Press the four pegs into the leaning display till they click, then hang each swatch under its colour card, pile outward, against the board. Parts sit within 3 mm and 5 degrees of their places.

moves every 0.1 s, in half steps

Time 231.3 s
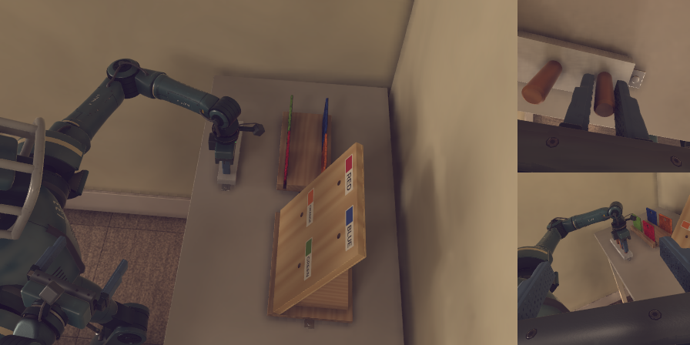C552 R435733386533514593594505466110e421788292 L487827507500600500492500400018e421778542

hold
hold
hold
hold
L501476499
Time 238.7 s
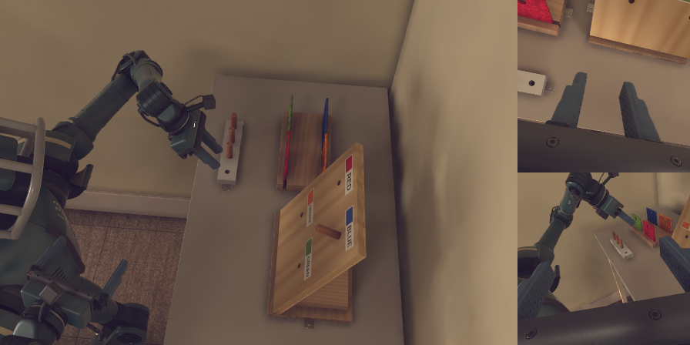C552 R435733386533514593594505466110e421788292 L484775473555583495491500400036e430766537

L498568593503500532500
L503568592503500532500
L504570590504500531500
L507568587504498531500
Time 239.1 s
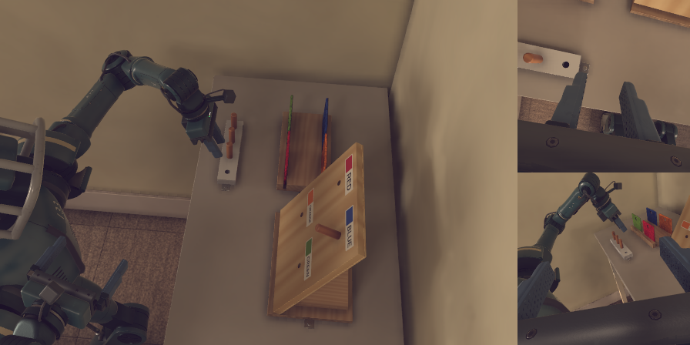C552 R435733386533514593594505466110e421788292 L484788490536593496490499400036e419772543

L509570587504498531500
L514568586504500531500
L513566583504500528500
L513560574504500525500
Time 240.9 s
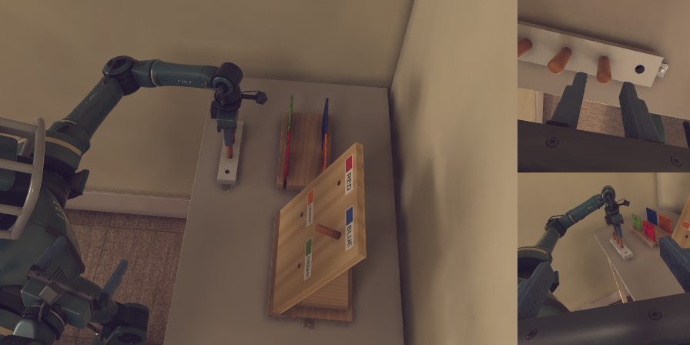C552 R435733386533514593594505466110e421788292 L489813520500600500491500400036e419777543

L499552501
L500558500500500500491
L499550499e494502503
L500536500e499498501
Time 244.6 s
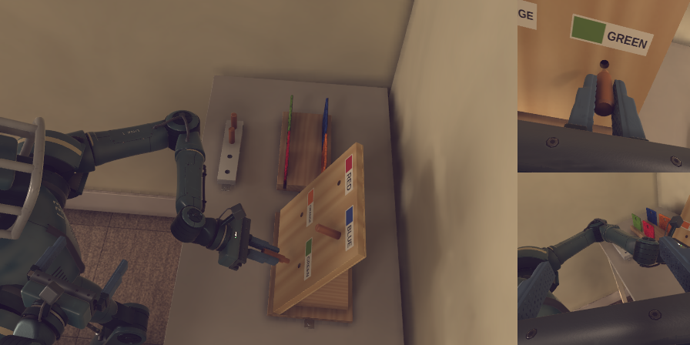C552 R435733386533514593594505466110e421788292 L518800422588547492491500400016e461782501

hold
hold
hold
hold
L514506499
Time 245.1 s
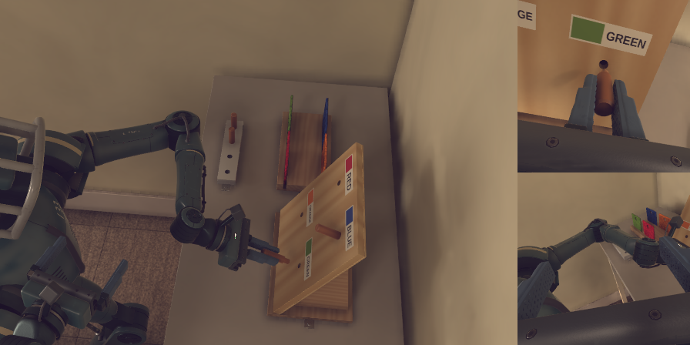C552 R435733386533514593594505466110e421788292 L518800422588547492491500400016e461782501

L525512499
L525514499
L520512499
L517508499
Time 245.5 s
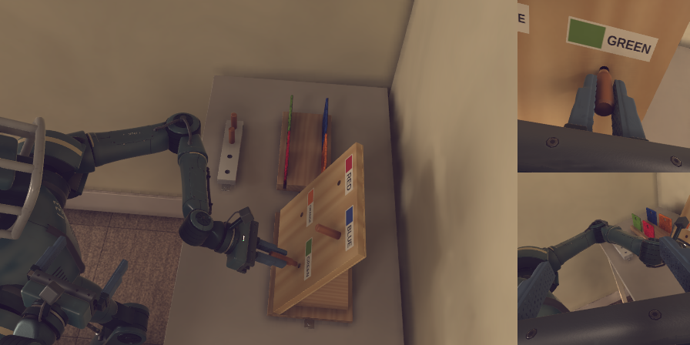C552 R435733386533514593594505466110e421788292 L523803422588547492491500400016e461784500

L515508498
L515508498
L517508499
L517510499
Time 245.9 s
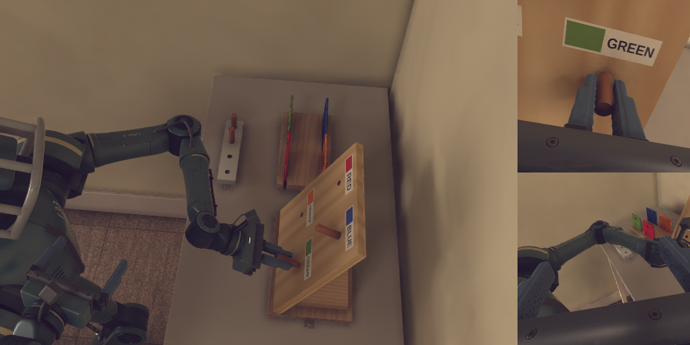C552 R435733386533514593594505466110e421788292 L526805421588547492491500400016e462785499

L517510499
L520512499
L520512499
hold
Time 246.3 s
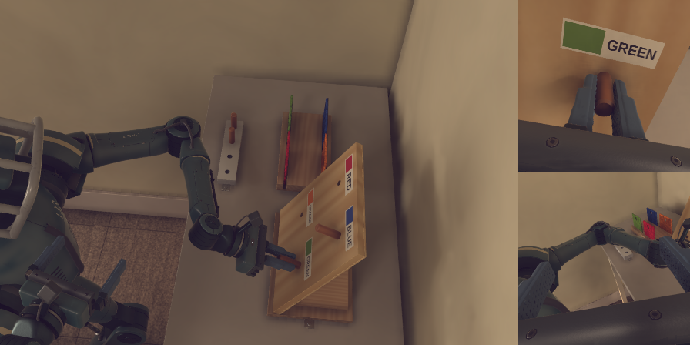C552 R434733387533514593594505466110e421788292 L528805421588547492491500400016e462785498

hold
hold
L507504501
L499500501
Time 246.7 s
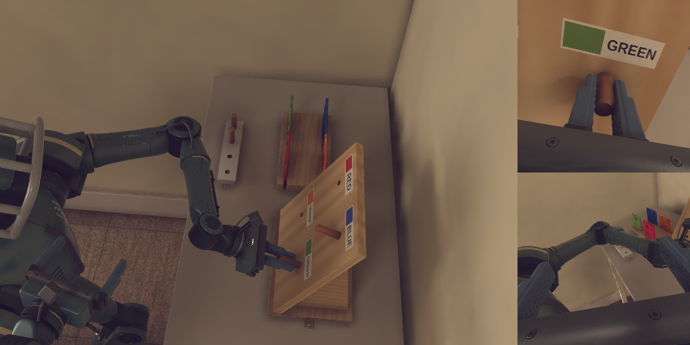C552 R435733386533514593594505466110e421788292 L528805421588547492491500400016e462785498

L496498502
hold
hold
L497498500500500500510
L500500500500500500507
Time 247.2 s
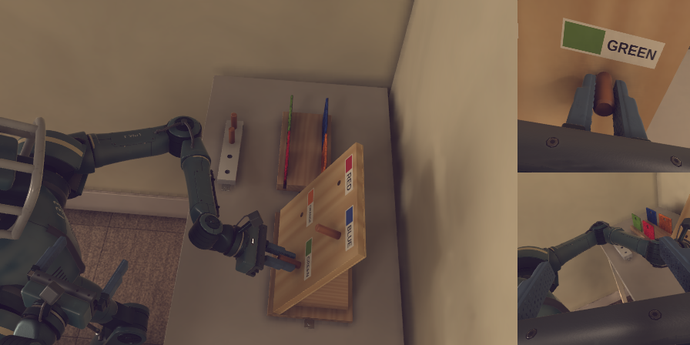C552 R435733386533514593594505466110e421788292 L528805421588547492491500400023e462785499

hold
L497498500499500501510
L477488501
L455476505e498480511
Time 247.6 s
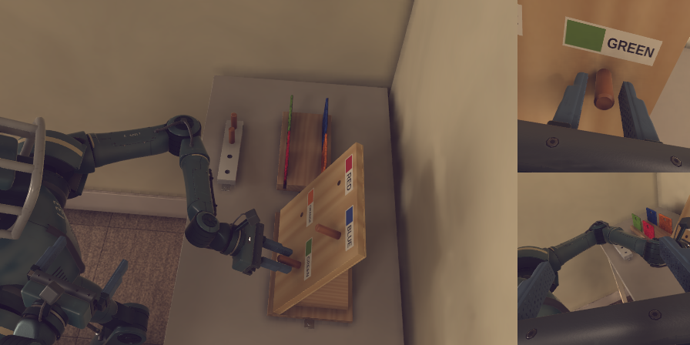C552 R435733386533514593594505466110e421788292 L526804422588547492491499400034e461785499

L430462511501500501500e495474520
L415454522502500504500
L411456541500500508500
L416460559501500514500
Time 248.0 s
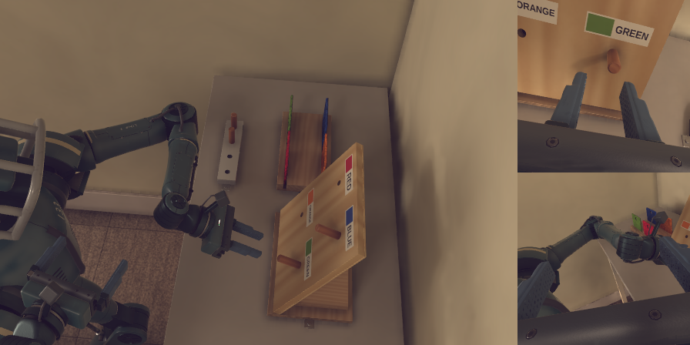C552 R435733386533514593594505466110e421788292 L507795428586551492491499400036e459780505

L419462570502500518500
L421466577502500521500
L427470582504500522500e451470569
L434478589502500524500
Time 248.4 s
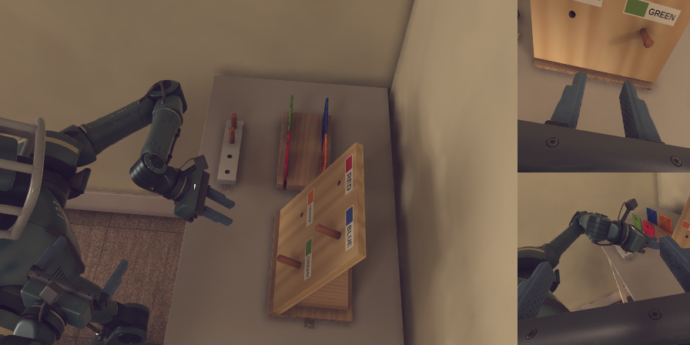C552 R435733386533514593594505466110e421788292 L492788443578562492490500400036e451774519

L448490598503498527500
L461506608504498531500
L476516611503500532500
L488524614503500532500
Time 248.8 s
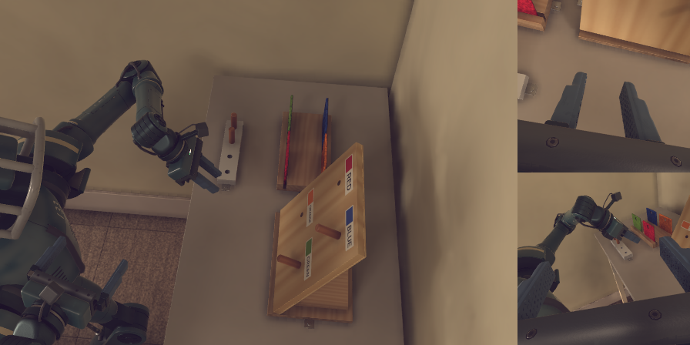C552 R435733386533514593594505466110e421788292 L483789468561579494491500400036e432773536

L495528615503500532500
L498530612503500532500
L503534609503500532500
L507536607504500531500
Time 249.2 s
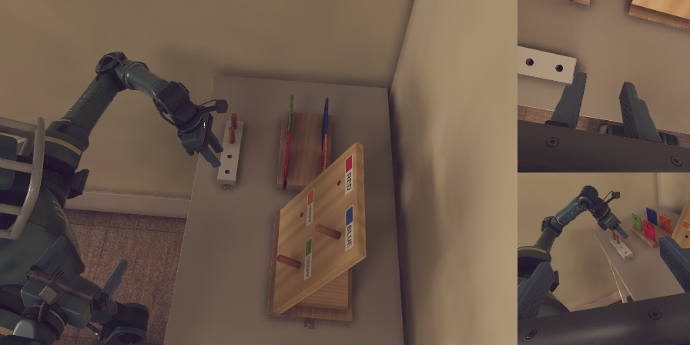C552 R435733386533514593594505466110e421788292 L483796492541591496491499400036e415775545

L512538608504500531500
L512538608504500531500
L514540606504500531500
L516540604504500528500
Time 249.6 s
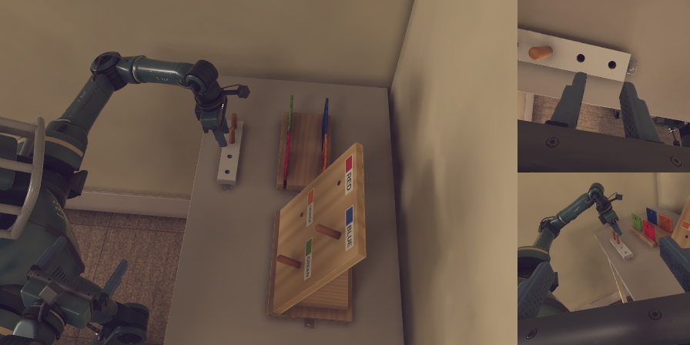C552 R435733386533514593594505466110e421788292 L486803512522598497490499400036e411776546

L517540600504500528500
L517538591504500525500
L514530570504500520500
L509520549503500514500
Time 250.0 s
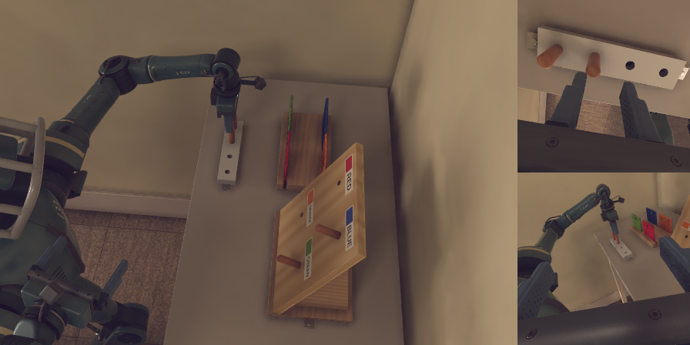C552 R435733386533514593594505466110e421788292 L489811532502600499491499400036e416777544

L507508525503500508500
L503502508
hold
hold
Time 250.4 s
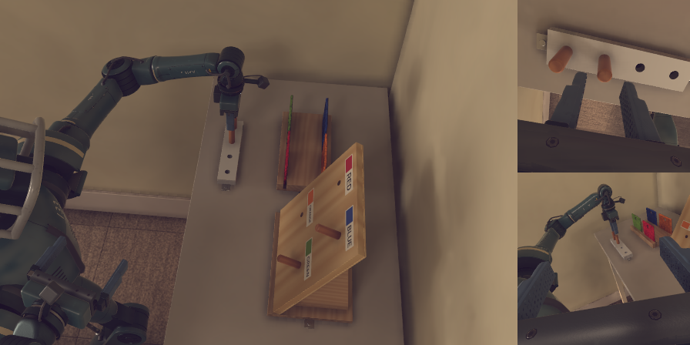C552 R435733386533514593594505466110e421788292 L490812534499600500490500400036e418778543

L501518499
L500536497501498499500
L499552499
L500558500501500499491
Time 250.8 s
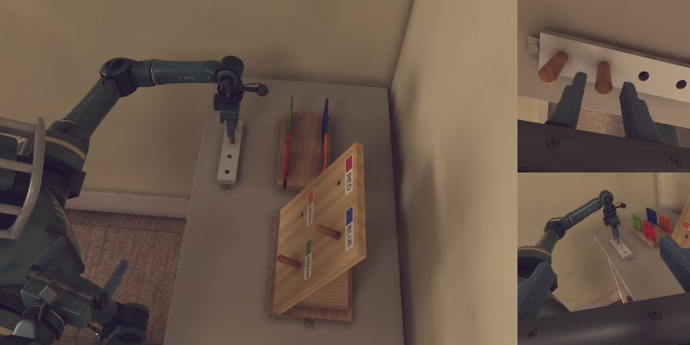C552 R435733386533514593594505466110e421788292 L490819534500600501491501400036e417779544

L500550500
L500536500
L500518500
hold
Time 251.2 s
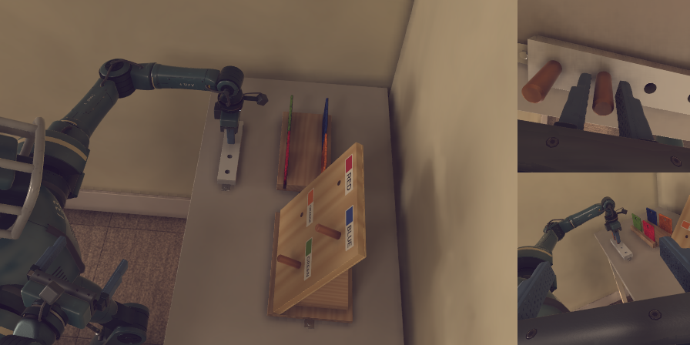C552 R435733386533514593594505466110e421788292 L490827534500600501491501400027e416780544

L500500500
L500500500499500499473
hold
L500500500500500500500
hold
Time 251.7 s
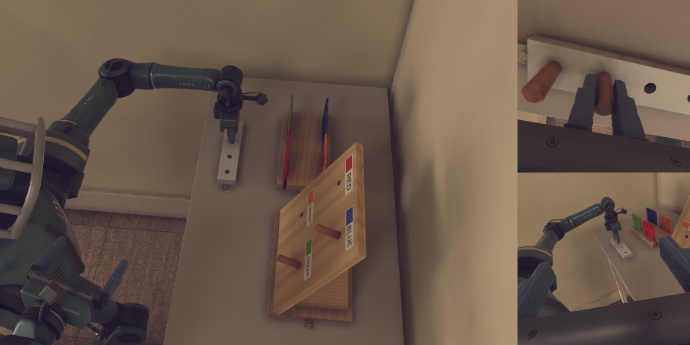C552 R435733386533514593594505466110e421788292 L490827534500600500491500400017e415780544

hold
hold
L500478500e503490500
L503452497e506486500
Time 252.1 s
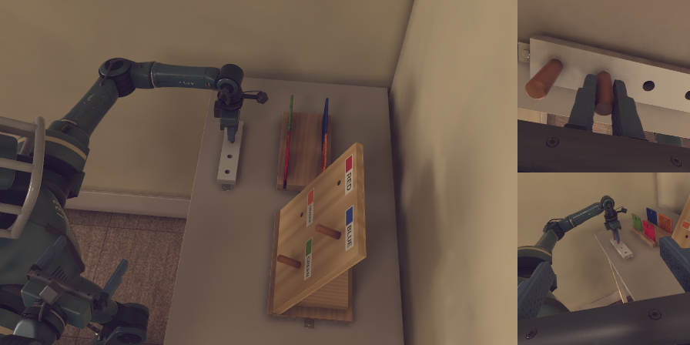C552 R435733386533514593594505466110e421788292 L490824534500600500491500400016e416779544

L511432483500500494500
L523424464498500487500
L537432442498500476500
L549444426497500470500
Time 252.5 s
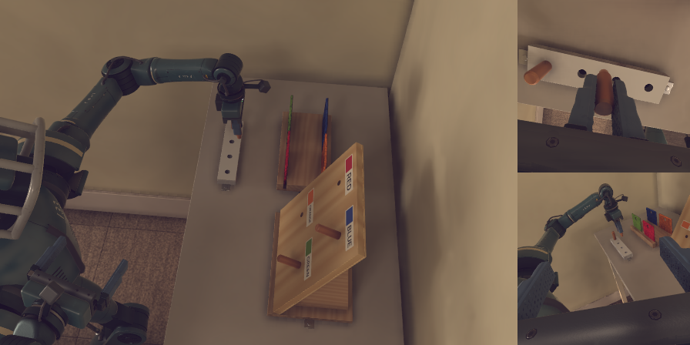C552 R435733386533514593594505466110e421788292 L494810527510599500491500400016e418777543

L554450417497500468500
L557452414497500468500
L554452417496500466500
L554450417496500466500
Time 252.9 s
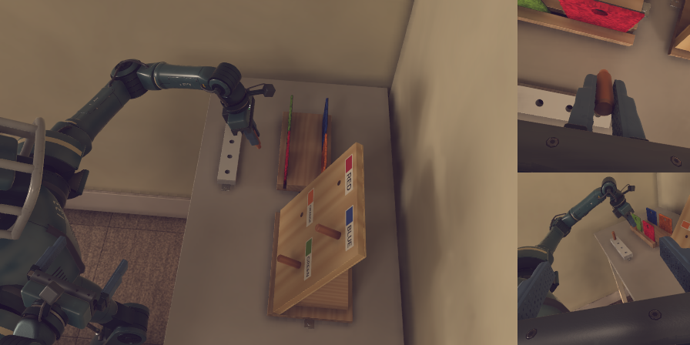C552 R435733386533514593594505466110e421788292 L506800509534594498491501400016e425777540

L554450417497500468500
L554448417497500468500
L554448417496502466500e540492477
L553448416497502465500e540490471
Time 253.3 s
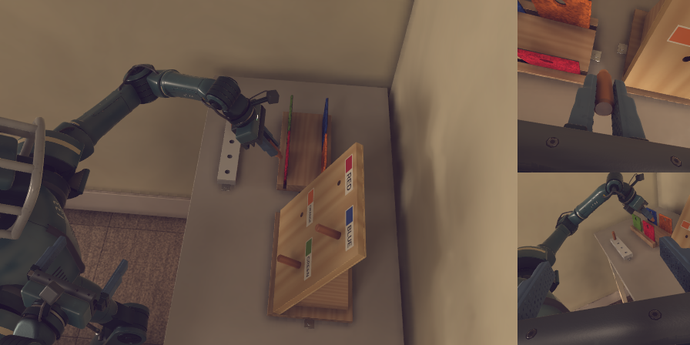C552 R435733386533514593594505466110e421788292 L518789491555583495491500400016e434776535

L552448417499500466500
L552450417497500468500
L552448417497500468500
L552448420497500468500
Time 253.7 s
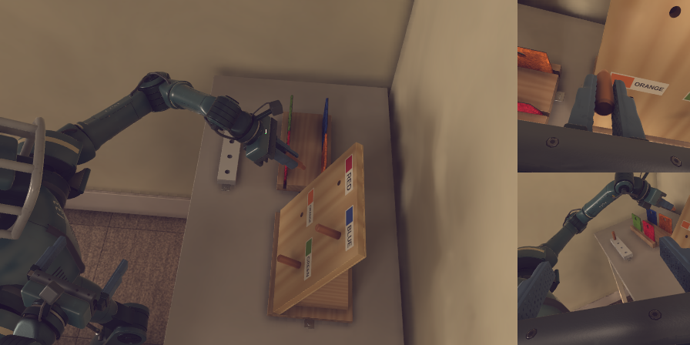C552 R435733386533514593594505466110e421788292 L529778473574567494491501400016e444774527

L549448423497500468500
L544452429497500470500
L533464443498500476500
L522476461498500485500
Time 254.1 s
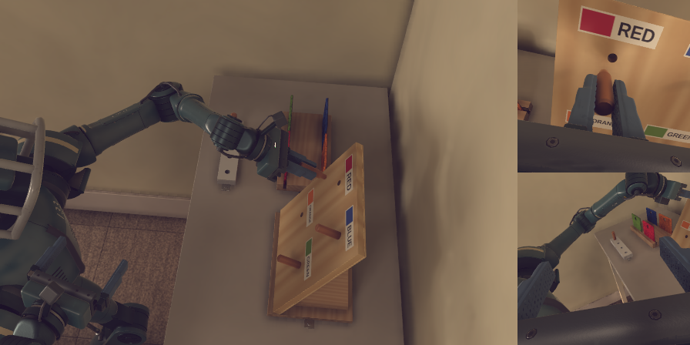C552 R435733386533514593594505466110e421788292 L539767457587549493491500400016e452773517

L512488481500500492500
hold
hold
hold
L500500500
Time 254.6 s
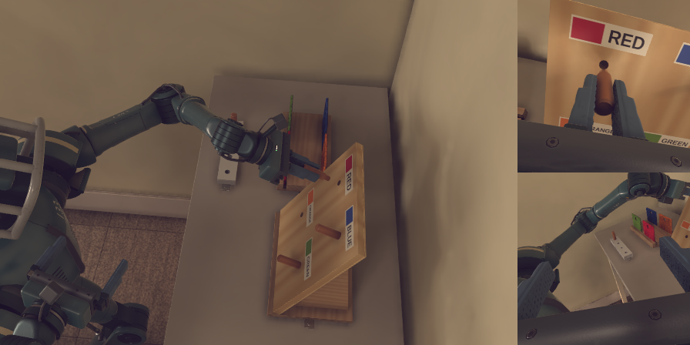C552 R435733386533514593594505466110e421788292 L540766455588547493491501400016e453773515

L503500500
L511506500499500499500
L523512499500502497500
L524514498
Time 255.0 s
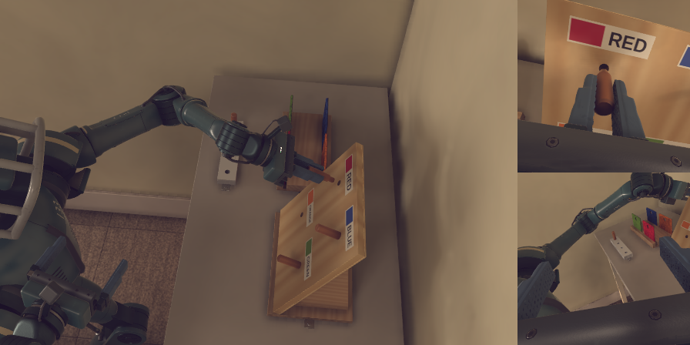C552 R435733386533514593594505466110e421788292 L543768455588546492491501400016e454774515

L520510499
L515508498
L515508498
L515508498
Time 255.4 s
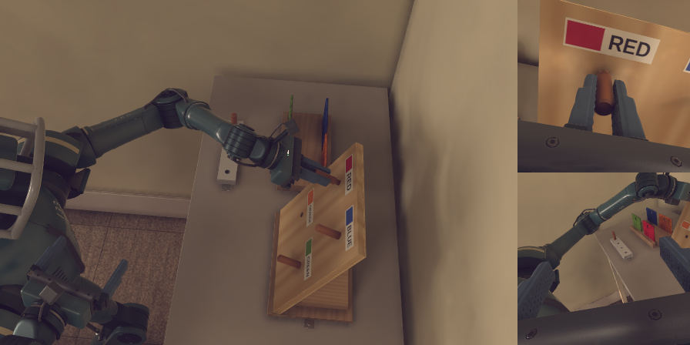C552 R435733386533514593594505466110e421788292 L546770455589546492490501400016e455775513

L515508498
L518512498
L521512498
L521512498
